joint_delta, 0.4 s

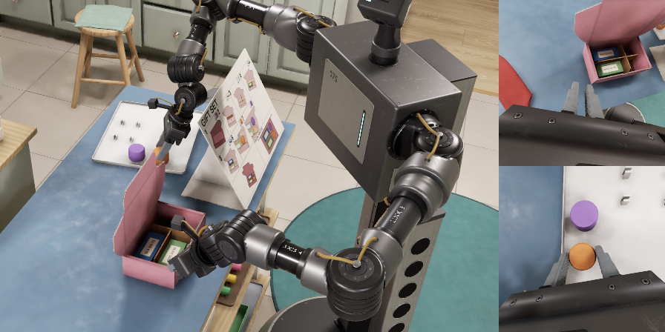R joints 85 71 -121 121 -44 -40 -34, 445 -459 44, 39 -13 -91, -31 -95 0, 48. L joints 82 38 -89 101 -47 -4 -98, 604 103 177, 25 -59 -77, -92 -40 0, 13. Torso joints 793. Base. Camera 1001 1154 1365, -37 -69 -62, -91 42 7

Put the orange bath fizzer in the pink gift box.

R616498548561298599639498 L500500500499500500500500 B500500500
